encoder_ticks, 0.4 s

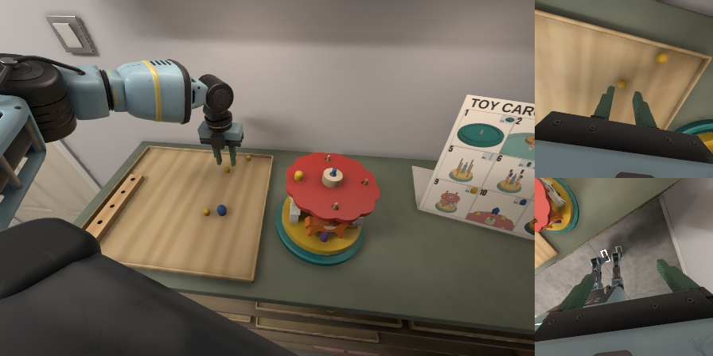R joints 143 56 -69 124 -48 115 -99, 300 -246 364, 0 0 -100, 0 -100 0, 110. L joints 124 44 -116 78 102 -74 46, 582 339 58, -1 0 -100, 27 -96 0, 33. Torso joints 431. Base. Head 23 46. Camera 175 32 492, 64 27 -72, 39 -92 0
3671,2681,1264,3459,1502,3352,925,110,3460,2549,731,2933,3207,1208,2571,33,431,0,0,2048,2309,2570

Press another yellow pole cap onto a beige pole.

3671,2680,1264,3459,1502,3352,925,110,3453,2550,732,2922,3202,1213,2560,33,431,0,0,2048,2308,2570
